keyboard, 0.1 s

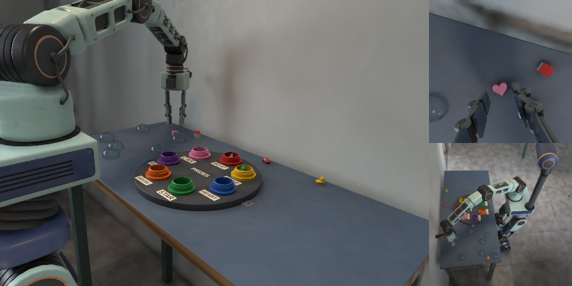R -139 349 1264, 0 100 0, 96 0 -29, 38. Base. Camera 412, 1 33 94, 100 -4 0

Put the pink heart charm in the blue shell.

> a1 f5
